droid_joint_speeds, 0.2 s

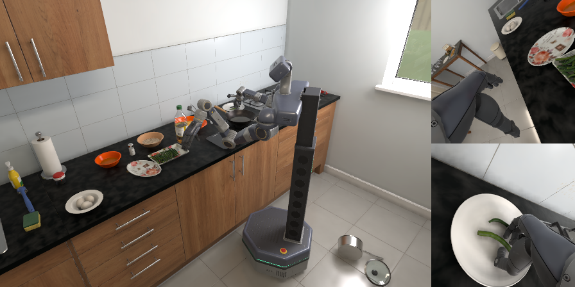R joints 65 70 -65 47 37 -62 37, 542 -660 1, 0 0 -100, 56 -83 0, 10, tips 17 29 106, 18 65 107, 6 44 74, -10 40 66, -22 39 59. L joints -20 63 28 96 -67 -113 20, 497 313 191, 2 -2 -100, -36 -93 1, 96, tips 15 12 123, 21 -106 124, 4 -106 125, -13 -107 122, -28 -104 102. Torso joints 571. Base. Camera -187 1542 982, 34 -80 -50, -93 -37 -4

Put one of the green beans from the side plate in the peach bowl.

[0.00, 0.00, 0.00, 0.00, 0.00, 0.00, 0.00, 0.93, 0.002, 0.021, 0.003, 0.004, -0.022, 0.003, 0.000, 0.000, 0.000, 0.000, 0.000, 0.000, 0.000, 0.000, 0.000, 0.00, 0.00, 0.00, 0.00, 0.00, 0.00, 0.00, 0.00, 0.000, 0.000, 0.000, 0.000, 0.000, 0.000, 0.000, 0.000, 0.000, 0.000, 0.000, 0.000, 0.000, 0.000, 0.000, 0.000, 0.000, 0.000, 0.00]
